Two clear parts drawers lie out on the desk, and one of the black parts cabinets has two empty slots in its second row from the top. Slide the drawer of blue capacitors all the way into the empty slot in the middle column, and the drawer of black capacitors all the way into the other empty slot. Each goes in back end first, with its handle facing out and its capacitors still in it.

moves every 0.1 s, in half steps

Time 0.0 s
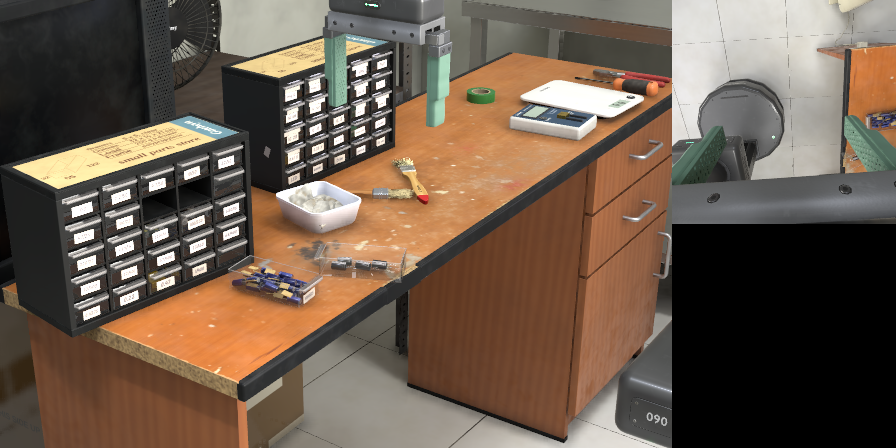C523 R513589529500600500419500559110e604531546

R502498499500500500470
R499508509500506500500
R495522524499514503500
R487536542497522503500
R482548555495530504500
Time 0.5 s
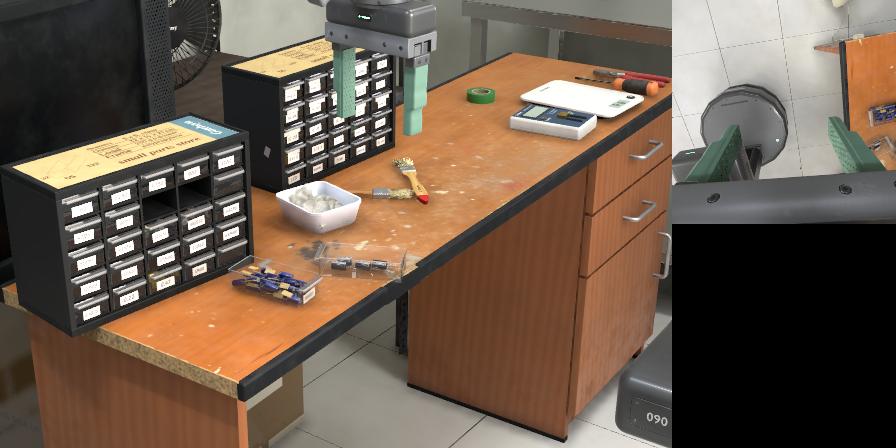C523 R511594534499600499425500566080e604531547

R478560566495538504500
R476566573496542506500
R477570575496544506500
R475570575499544507500
R476568577499544507500
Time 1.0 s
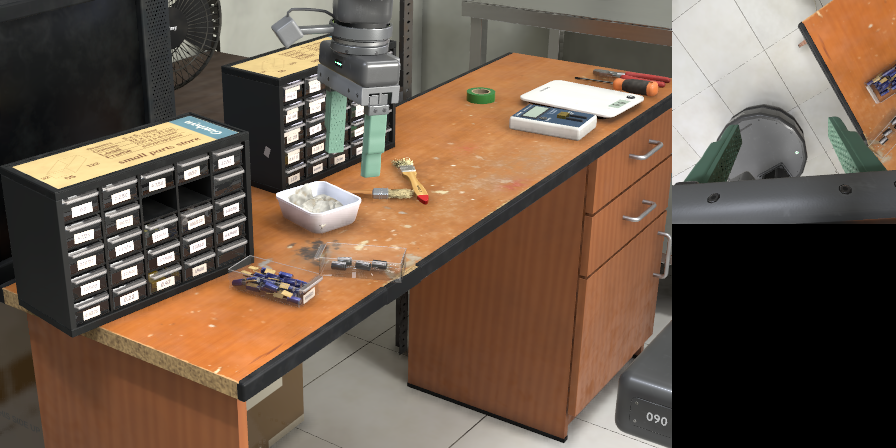C523 R504614556492600497459500591080e599532551

R476568577499544507500
R476568577499544507500
R474568576499542507500
R474568578499542509500
R476568577501544508500
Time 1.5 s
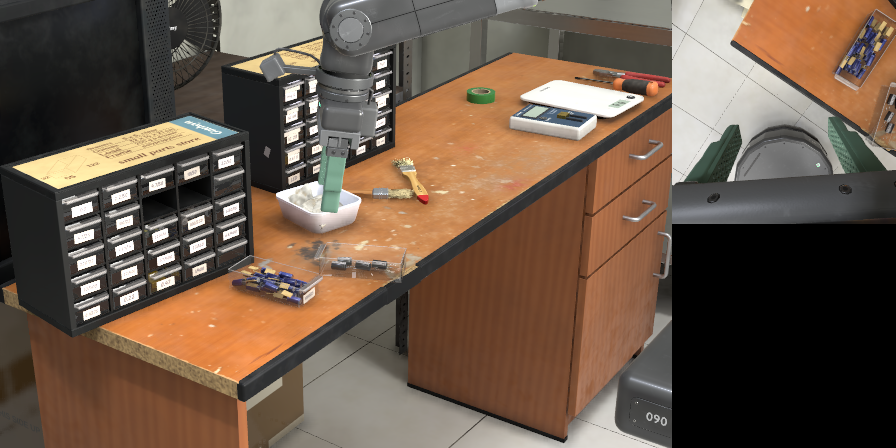C523 R497631575486599499495501600080e588535556

R476568577501544508500
R474568578503544507500
R477568579503544507500
R477568579503542507500
R478568572503538507500
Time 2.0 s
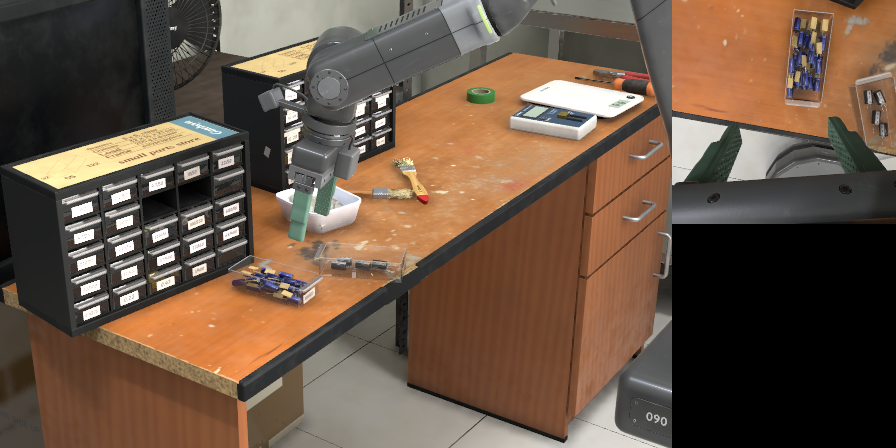C523 R490650597481598507535500594080e574542564

R480566561503534507500
R487558540502524506500
R495548519501512502500
R500530506
R501512502
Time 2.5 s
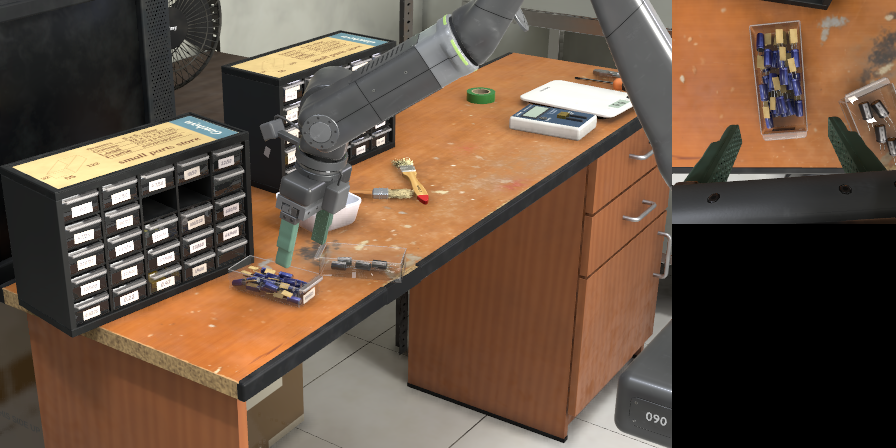C523 R487665606480597512552501585080e564549569

R502500499503500501500
hold
R502498499500500500500
hold
hold
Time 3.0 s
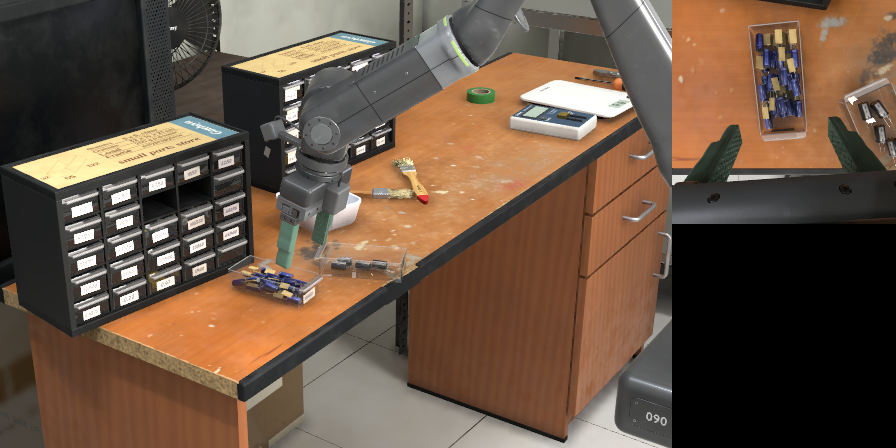C523 R487665606480597512552500585080e564550569

R501510497
R502528495
R502544495
R503550497
R504548498
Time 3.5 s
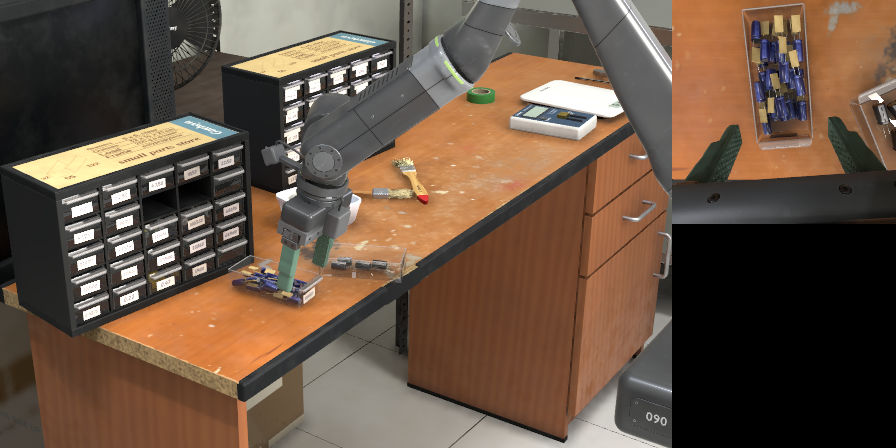C523 R487675606480597512552500585080e560553569

R502544499500500500470
R502532499
R502516499
hold
R502500499
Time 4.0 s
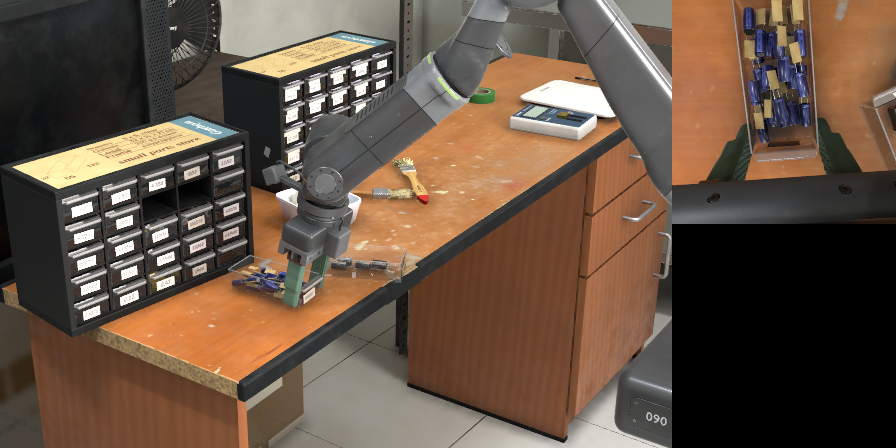C523 R487681606480597512552500585055e556556570

hold
hold
R502500499501500502493
hold
R502500499500500500504
hold
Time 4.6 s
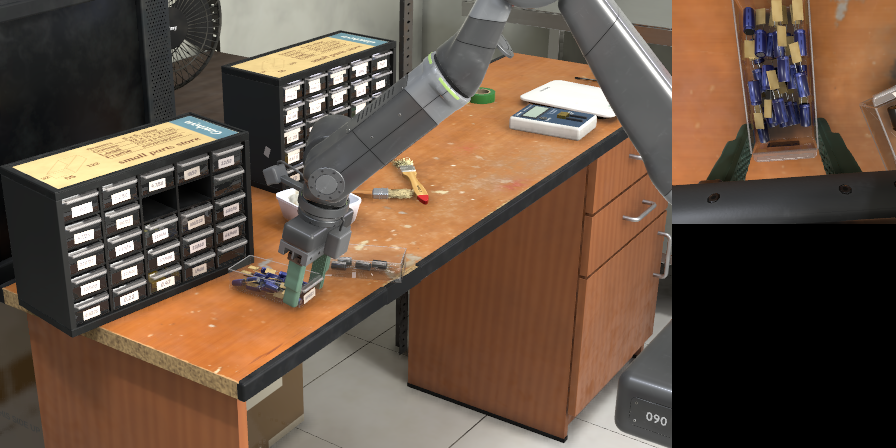C523 R487681606480597513552500585055e556556570

hold
R502484499
R500466500
R499444498
R495432493
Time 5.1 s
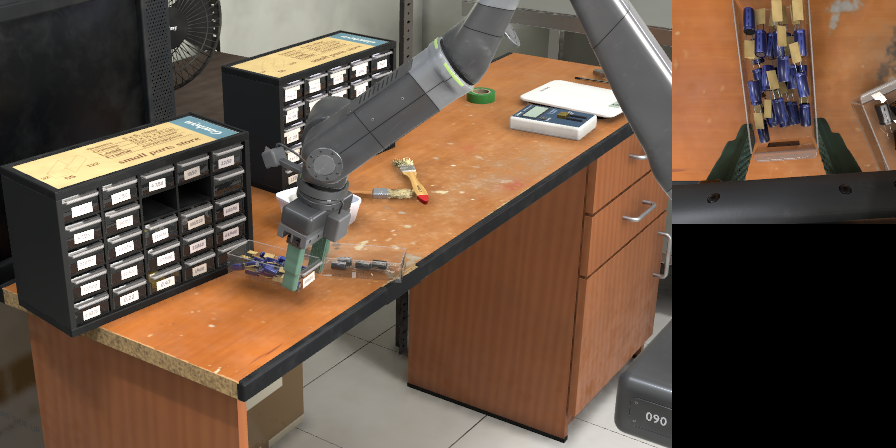C523 R487672605480597512552500585055e560553569

R486424482501504502500
R472422469503510503500
R458434452504514505500
R447450442504516505500
R443462437504518505500
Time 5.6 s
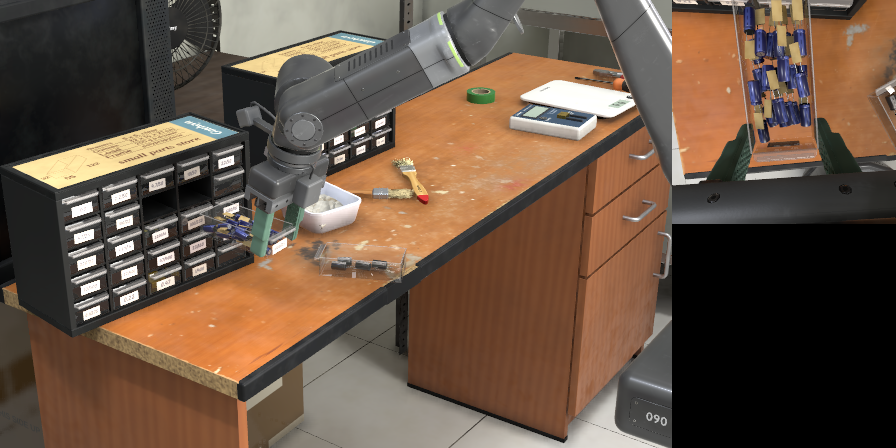C523 R478657596478596517560499580055e564549562

R443470437502518506500
R448474444502516506500
R457476455502512506500
R467476477502508506500
R477478497
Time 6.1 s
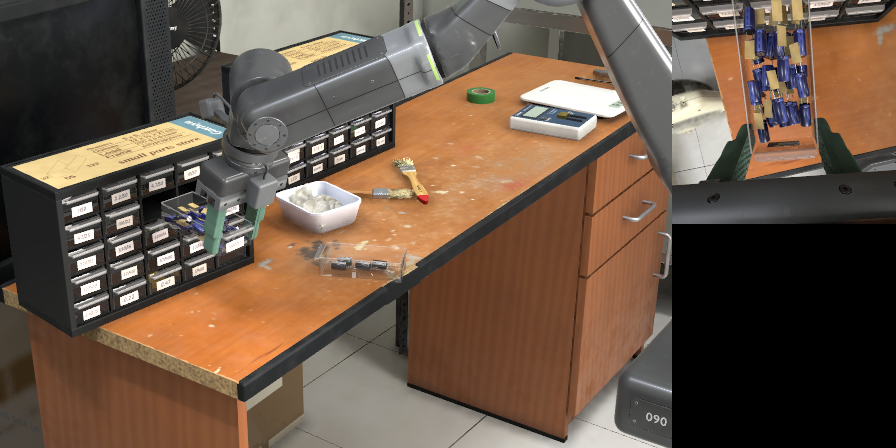C523 R464649583477595523571500571055e559552555

R488486503
R499494503500500500500
hold
hold
R502498499
hold
hold
R502496499
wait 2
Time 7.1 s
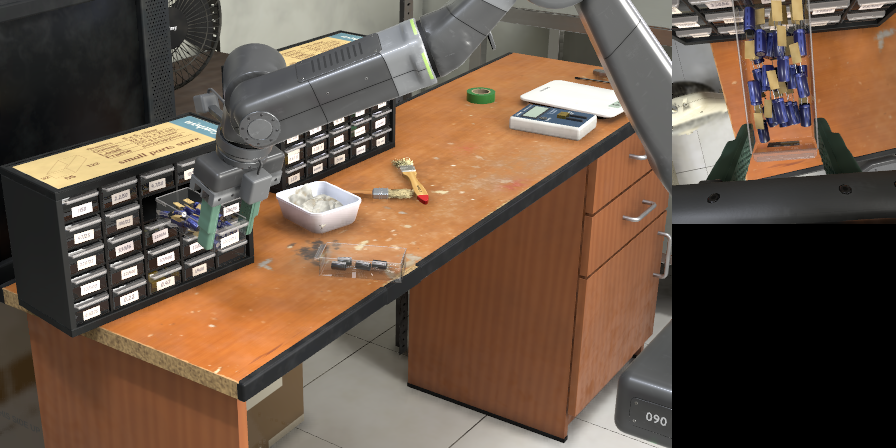C523 R463648583477595522571500571055e559553555

hold
R500512515504492505500
R495524530508482508500
R494522531508484508500
R490512524505492507500
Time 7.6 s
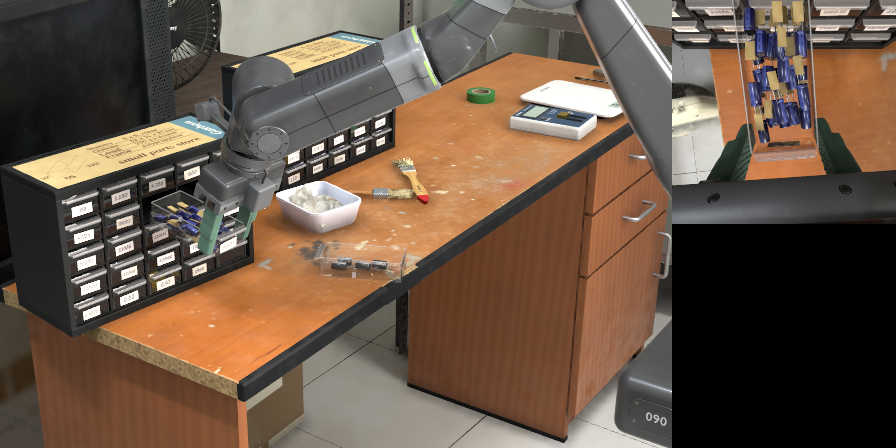C523 R462652589471593524563500577055e558554557

R493504514
R493500509
R497500508
R498502510
R495498509500502500500
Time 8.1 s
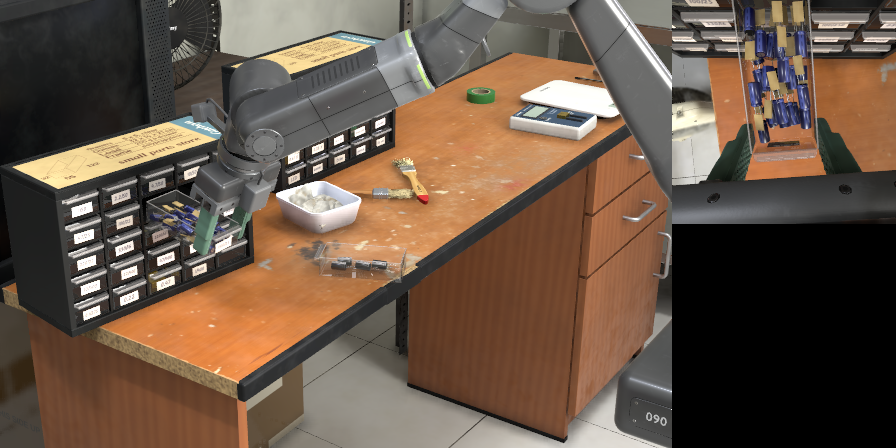C523 R460653592470592524563500577055e556555558

R492492506497504497500
R487486505492508492500
R483482505488512488500
R480480504487512486500
R483482505489510489500
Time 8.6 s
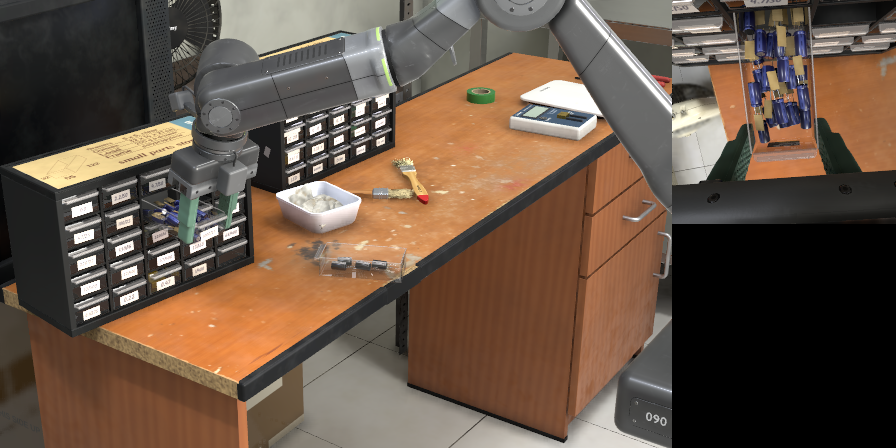C523 R455650593480596519569500572055e551560560

R490488502493506494500
hold
hold
hold
R489498511
R478498525
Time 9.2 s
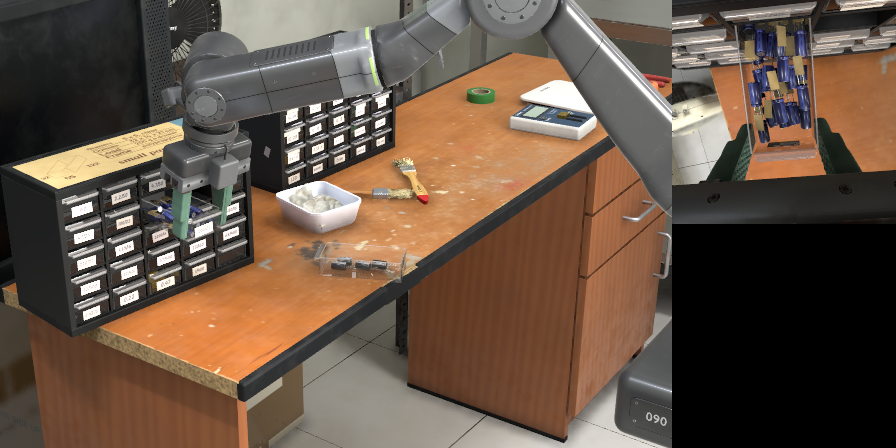C523 R453649594483597517571500571055e548563561

R467498536
R462498540
R464498537
R470498532
R481498523
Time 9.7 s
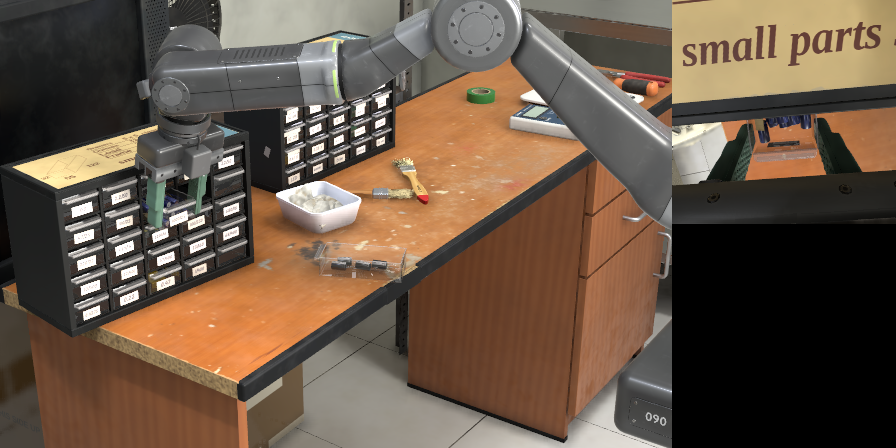C523 R444649603483597516571500571055e540574566

R490498513501500502510
hold
hold
R502498499
R504498498
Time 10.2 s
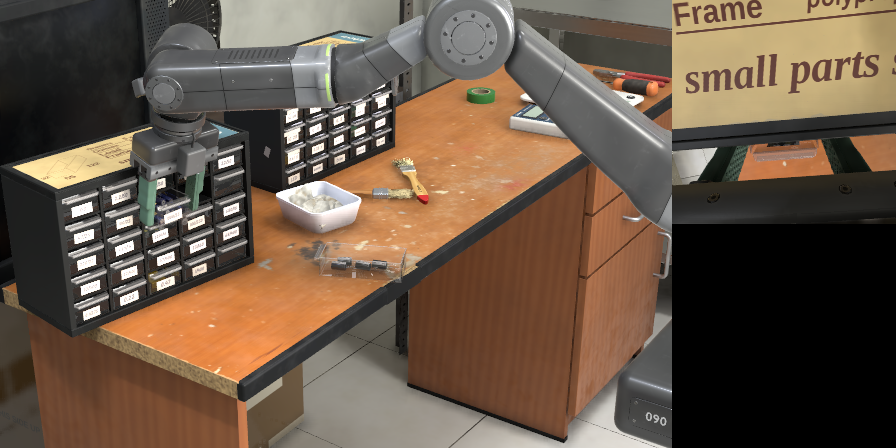C523 R442649605483597517571500571065e539576567

R514498487
R527496476
R528494473503500501500
R523494477
R514496487503500501500
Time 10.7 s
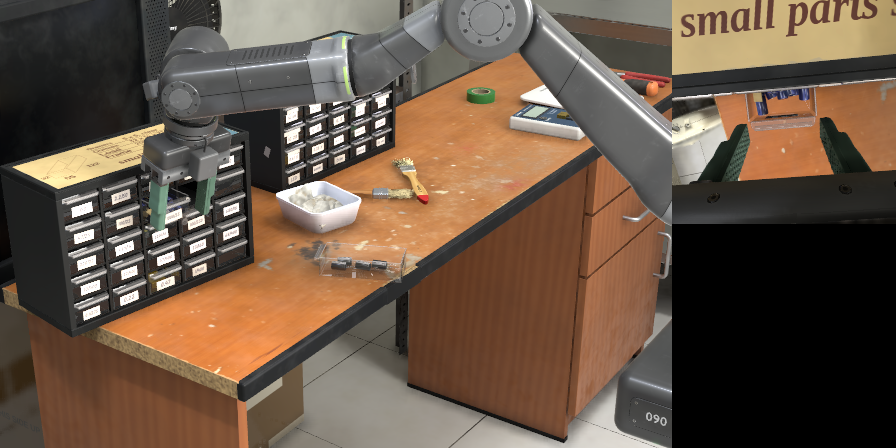C523 R447649600482597518571500571065e543569564

hold
hold
R500500500498500501463
hold
R503498501
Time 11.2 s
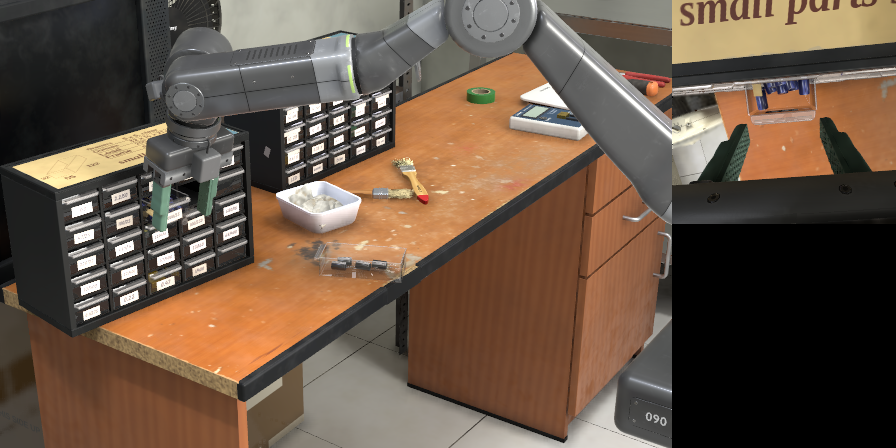C523 R447649599482597518571500571065e544568564

hold
hold
hold
R500498500
R493498509
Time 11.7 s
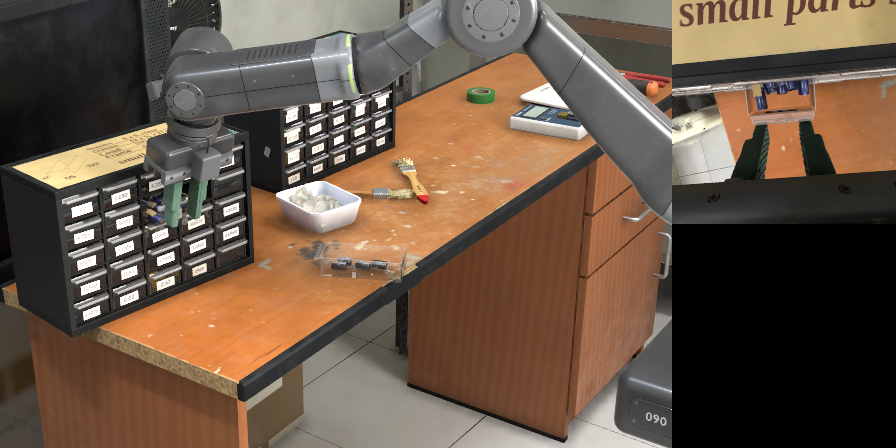C523 R447649599482597518571500571028e544568564

R484498518
R475500528
R472498531
R480498524
R489498511
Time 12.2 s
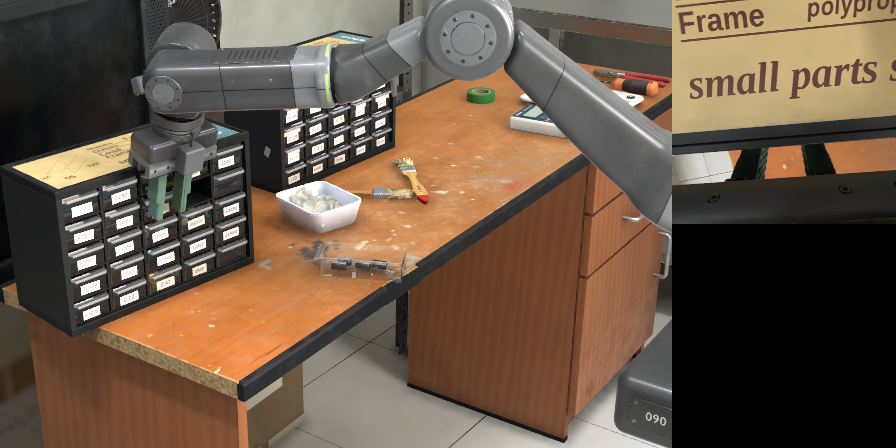C523 R441649606482597518571500571028e539576567

R496496506
R500498504
hold
R500498500
hold
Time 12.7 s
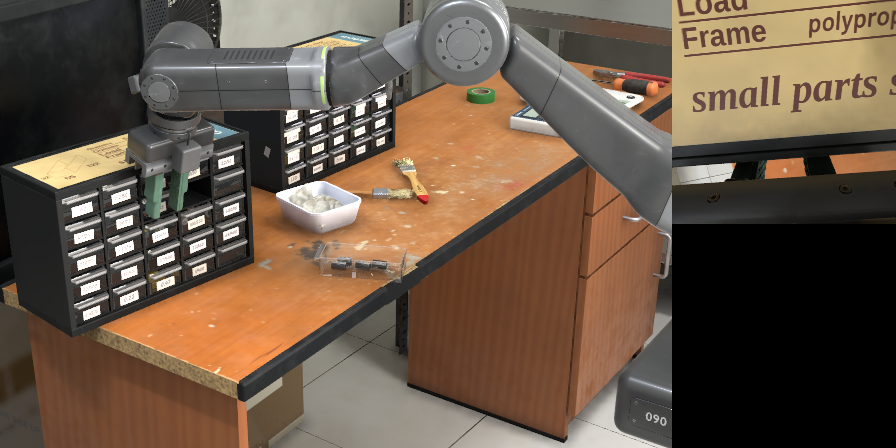C523 R440649607482597518571500571028e538578568

hold
R516496487
R534494473500502500540
R554490462500510500540
R565490464500522500540
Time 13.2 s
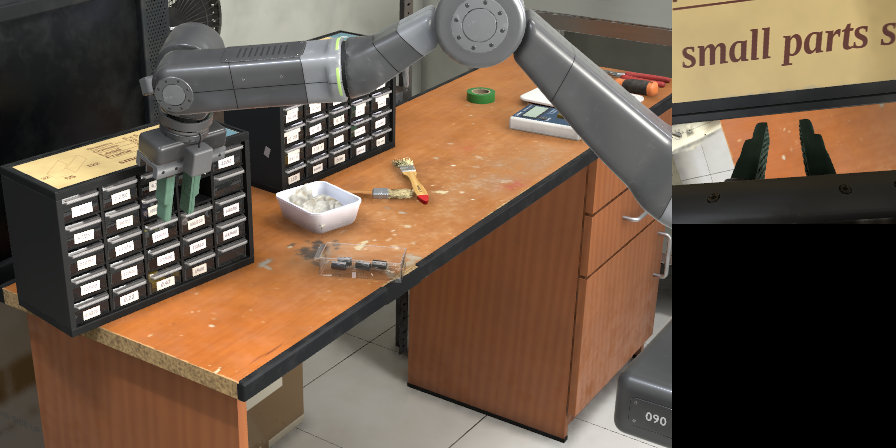C523 R446648602482597518573500568033e543570565

R561490485499534498540
R551492507497544499525
R543494519497548497500
R542494522497548497500
R542494522497550499500
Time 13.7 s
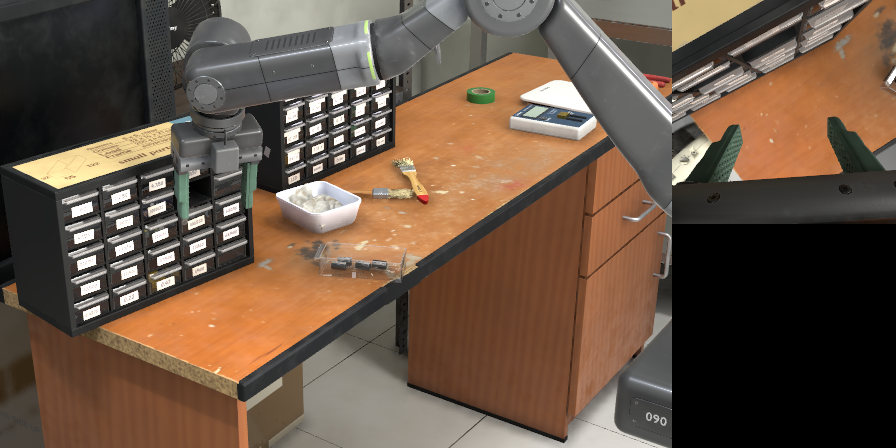C523 R458646602491597521592500539079e549563564

R542494522497550499500
R541494520497548499500
R541494520497548499500
R541494520497548499500
R539494520496548502500
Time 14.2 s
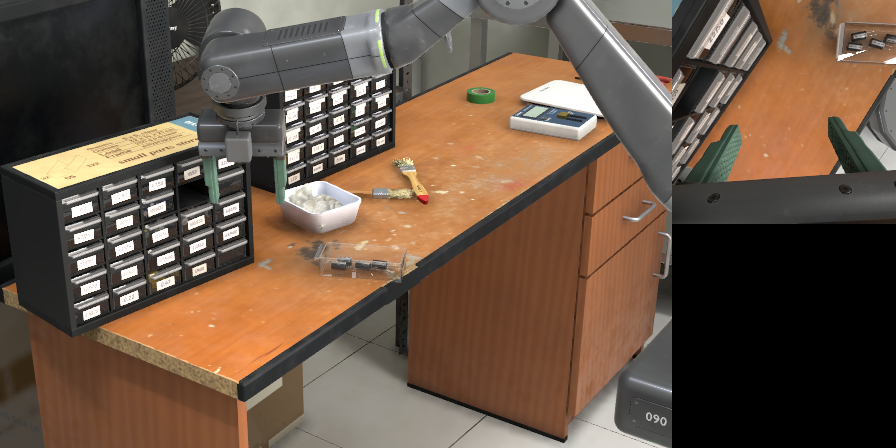C523 R469645608501598521600500494080e552560567

R539494520496548502500
R541492520498548501500
R540494518498548501500
R538494519498548501500
R538494519498548501500
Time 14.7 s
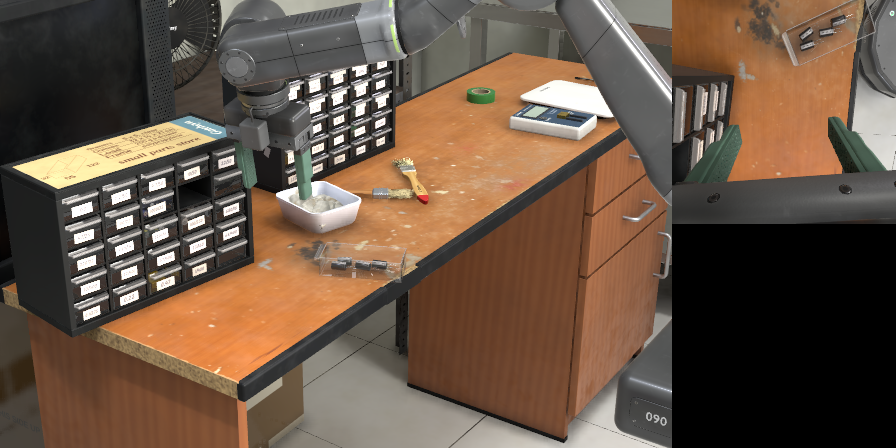C523 R480644614509598515585500447080e556557571

R538494519496548502500
R538494519497548503500
R539494520499548503500
R538494519498548501500
R537494517498548501500
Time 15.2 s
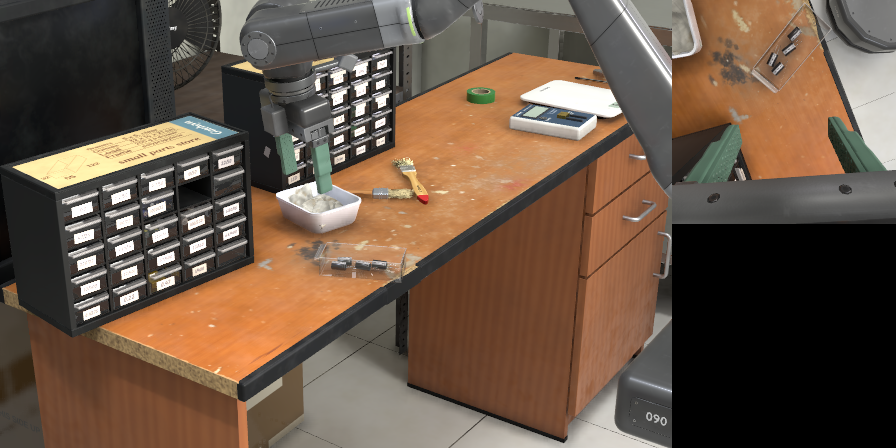C523 R490643619513599508552500415080e561554575

R537494517499548503500
R538494519500548504500
R538494519499548503500
R536496519499548503500
R536502518501548502500
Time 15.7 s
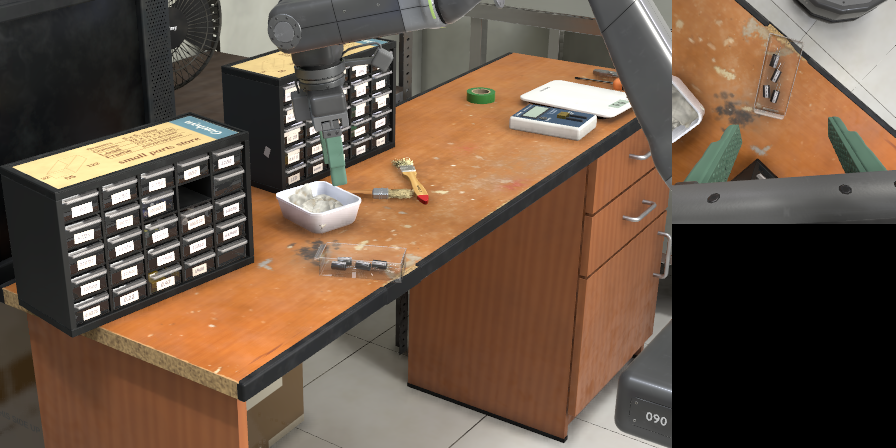C523 R499642624512599501514500401080e567550578

R536516518501546502500
R527550512501536502500
R518582507501524502500
R508594503
R503586501500502500500
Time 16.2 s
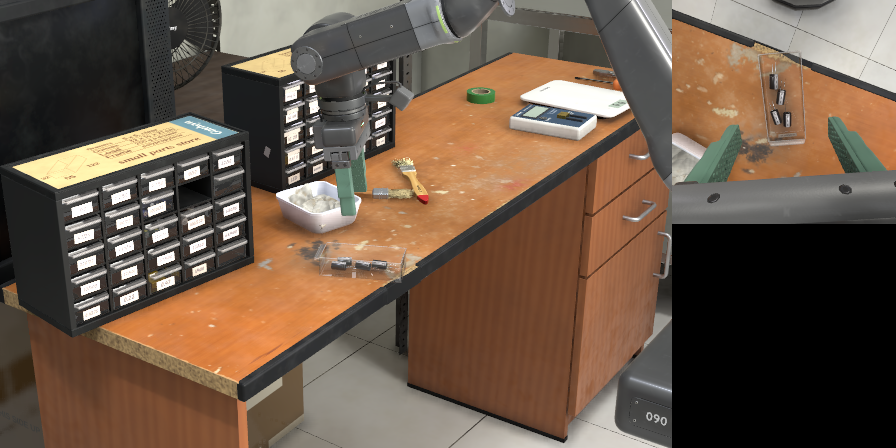C523 R506657628510599498481500402080e565552582

R502566499
R502546499
R501524497
R501506497
hold
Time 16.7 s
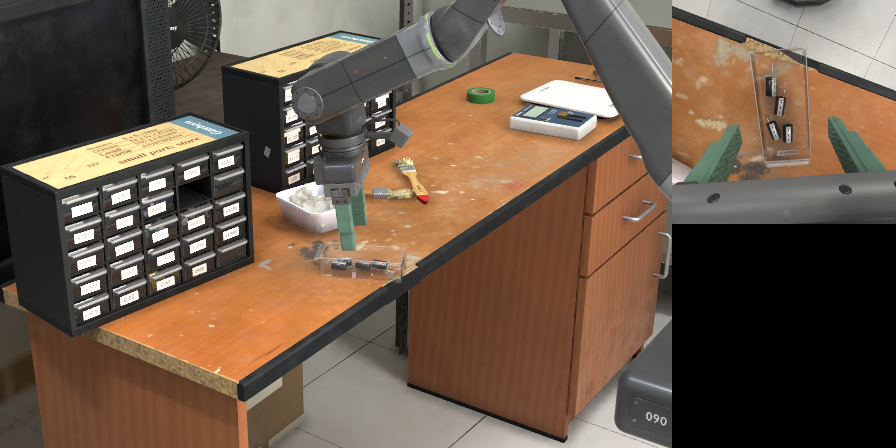C523 R506668628511599498481500402080e561556584

hold
R490510502
R480524504
R482536503
R489540500
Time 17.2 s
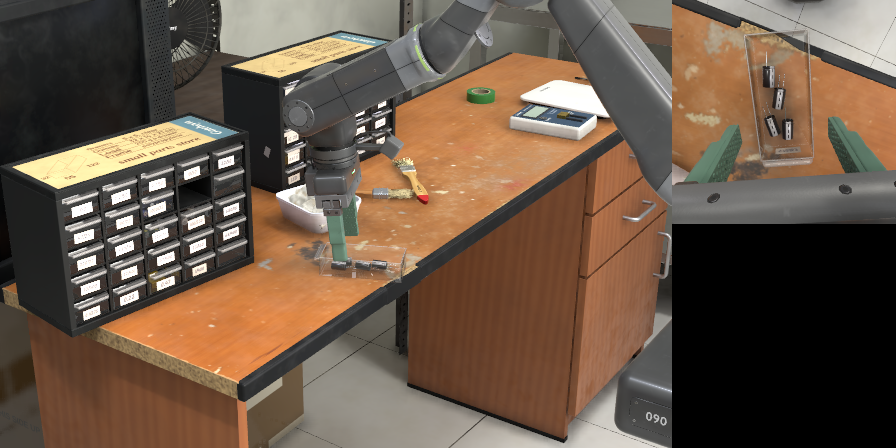C523 R503674628511599498481500402080e557560586

R496540500
R500534500501500502470
R502522499
R502510499
hold
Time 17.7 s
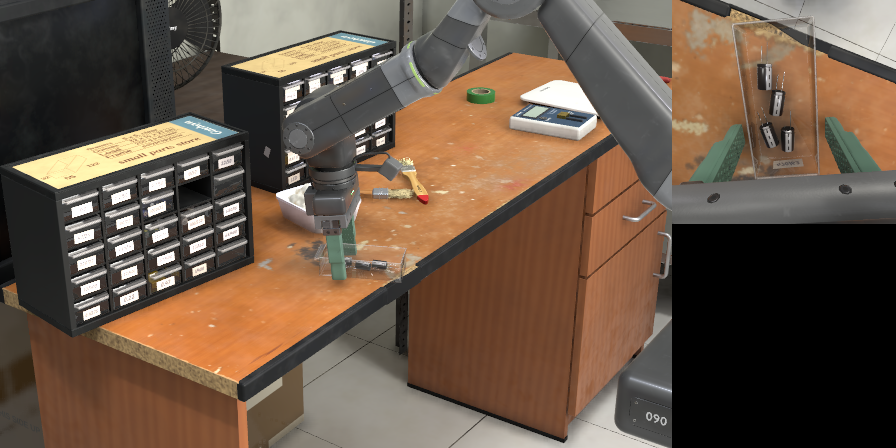C523 R502681628510599498481500402074e554563587

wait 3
R501498497500500500493
hold
R502498499500500500504
hold
R502496499
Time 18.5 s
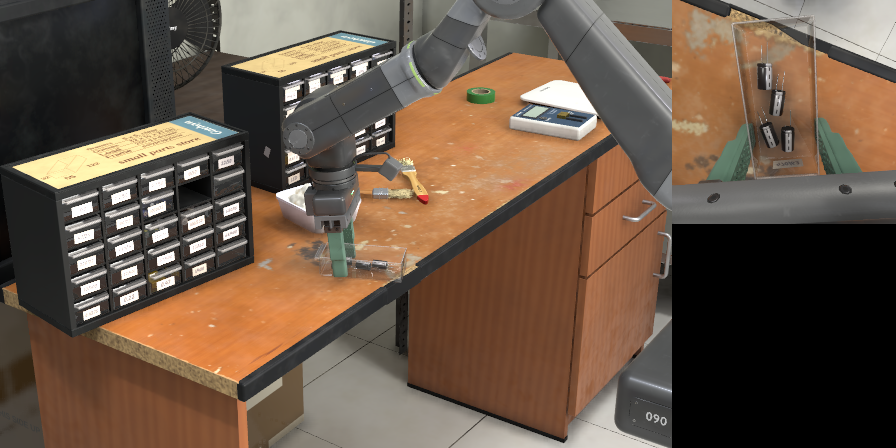C523 R502681628510599498481500402055e554563587

R506482493
R511464489
R515442485
R517430480499496498500
R513424475499486498500
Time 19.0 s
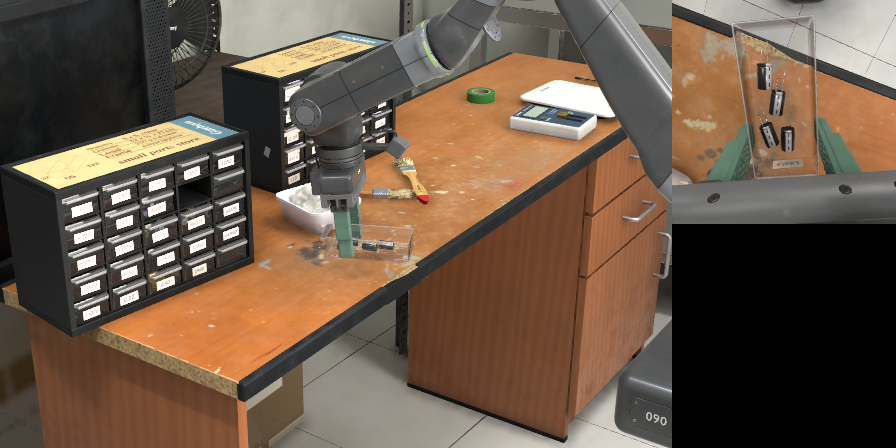C523 R505672626510599498481500402055e560556583

R508432473499474498500
R499454477499466498500
R488480481501464497500
R483494485501464497500
R483494485499462498500
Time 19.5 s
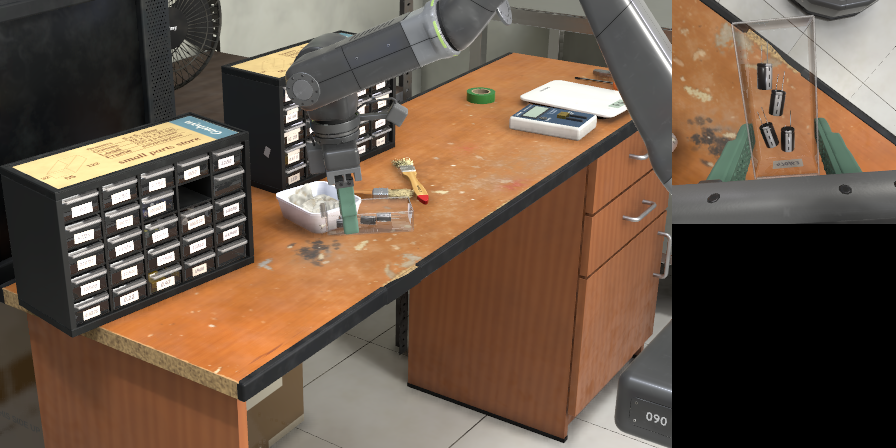C523 R503660620512599502512500401055e563552578

R486492487499462498500
R486494487501462497500
R485494485501462497500
R483494485502462499500
R484494487500464500500
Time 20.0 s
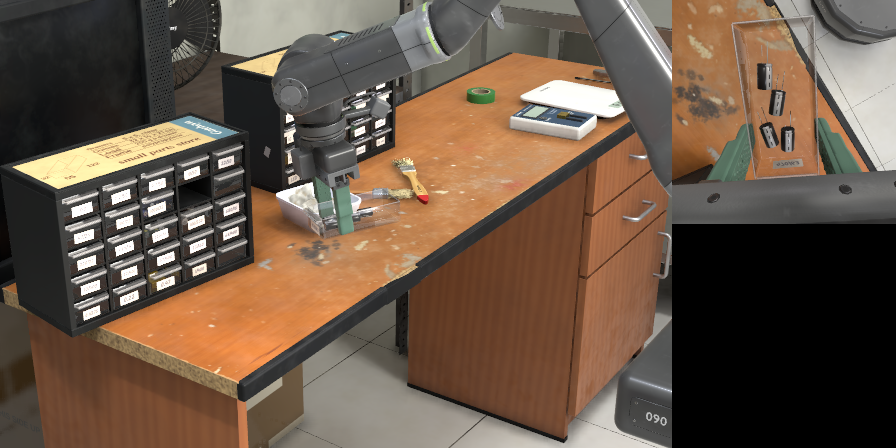C523 R499658616513599507546500411055e562553575

R484494487502462499500
R484492487502462499500
R485492485502462499500
R483494485502462499500
R483494485501462497500
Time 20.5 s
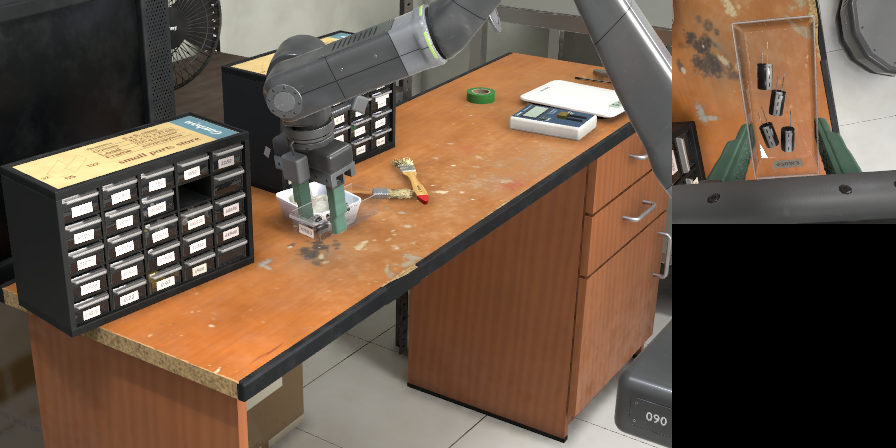C523 R494657613510599512574500433055e561553571

R484494487501464497500
R483494485502464499500
R483494485502462499500
R486492487502462499500
R484492487503462501500
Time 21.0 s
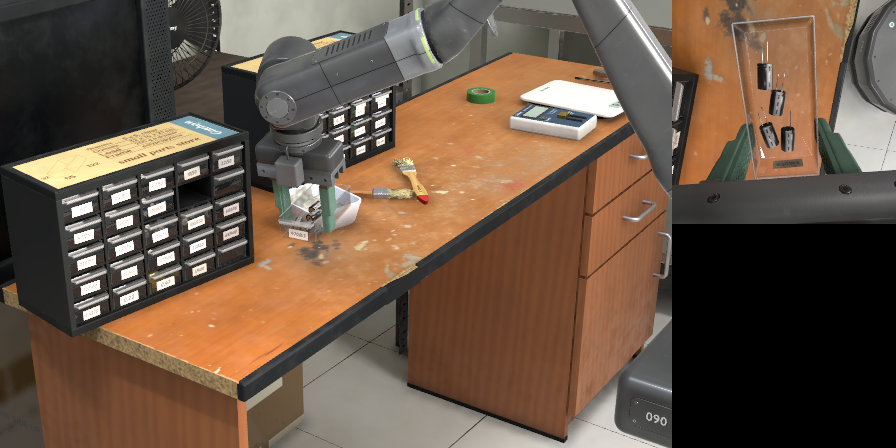C523 R489655609507598517593500463055e560553568

R483494485503462501500
R483494485502462499500
R483494485502464499500
R483494485502464499500
R483494485503462501500
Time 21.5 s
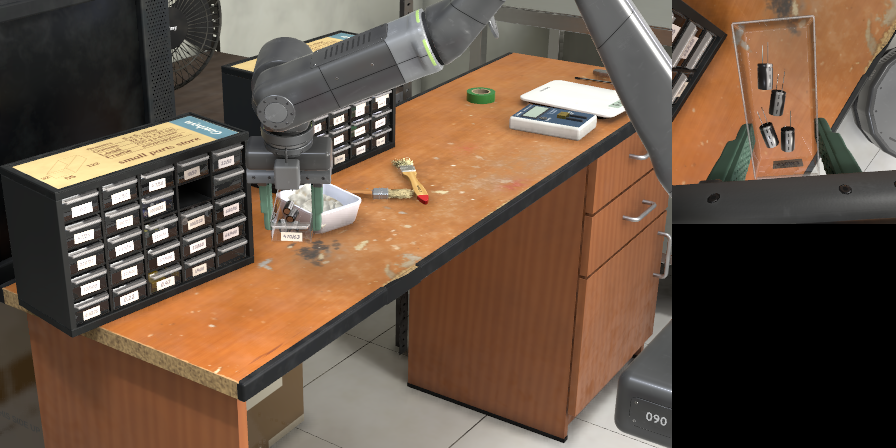C523 R484654605501598520600500498055e560553566

R483492485501462502500
R483492485501462502500
R482494484503462501500
R482494484503462501500
R482494484502462499500
